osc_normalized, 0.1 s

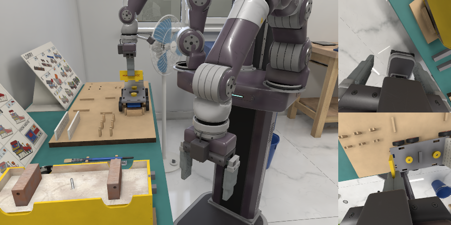R 215 -371 211, 0 0 -100, -71 -70 0, 5. L 524 185 124, 0 0 -100, 0 -100 0, 94. Base. Camera 930 406 483, -72 -57 -40, -63 78 1

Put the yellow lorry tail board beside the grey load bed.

[-0.005, 0.000, -0.049, 0.000, 0.000, 0.000, 1.00, 0.000, 0.000, 0.000, 0.000, 0.000, 0.000, -1.00, 0.000, 0.000, 0.000]
